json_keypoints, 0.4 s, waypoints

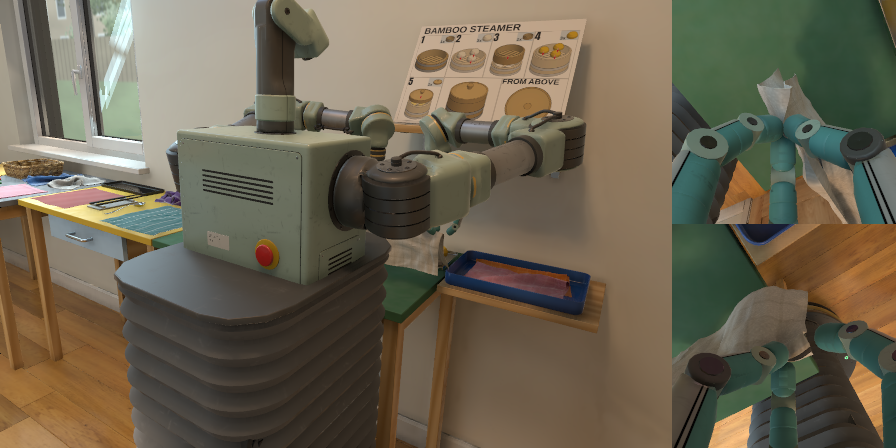R 476 -128 171, 3 -6 -100, -87 -50 0, 17, tips 0 -5 146, 28 16 147, -11 6 148. L 472 63 170, 3 7 -100, 100 0 3, 2, tips 0 8 147, 7 -5 146, -8 -5 146. Base. Camera -557 -502 484, 81 52 -28, 55 -84 3
{"right": {"points": [472.6, -120.6, 290.5, 492.4, -118.8, 170.7, 460.2, -137.3, 170.9], "thumb": [0.0, -5.3, 145.6], "index": [27.7, 16.1, 146.7], "middle": [-10.9, 5.7, 147.5]}, "left": {"points": [468.6, 54.2, 290.1, 483.3, 62.9, 170.8, 461.3, 62.8, 170.1], "thumb": [0.0, 8.5, 146.9], "index": [7.4, -5.0, 146.4], "middle": [-8.0, -5.4, 146.5]}, "base": [0.0, 0.0, 0.000]}

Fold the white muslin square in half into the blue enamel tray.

{"right": {"points": [471.9, -118.5, 291.1, 485.3, -120.7, 171.4, 466.0, -131.8, 171.5], "thumb": [0.0, -4.0, 145.0], "index": [27.5, 16.1, 146.8], "middle": [-3.7, 2.2, 144.1]}, "left": {"points": [467.8, 56.4, 290.3, 481.6, 64.9, 171.0, 461.6, 64.8, 170.3], "thumb": [0.0, 4.2, 144.9], "index": [3.7, -2.1, 144.4], "middle": [-4.0, -2.4, 144.4]}, "base": [0.2, -15.1, -0.001]}
